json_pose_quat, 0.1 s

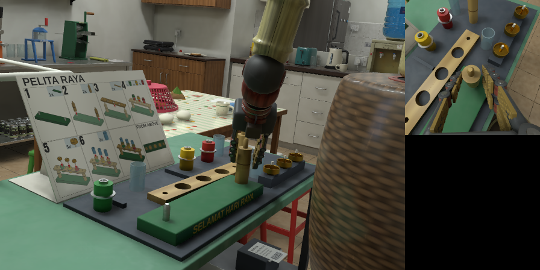R 478 -161 109, 38 -46 -80, -78 -62 -2, 43. Camera -76 680 410, 62 -75 -25, -75 -65 9
{"arm": {"position": [0.478, -0.161, 0.109], "rotation": [0.129, 0.854, -0.416, 0.285], "gripper": 0.043}}

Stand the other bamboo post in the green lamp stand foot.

{"arm": {"position": [0.479, -0.161, 0.109], "gripper": 0.058}}
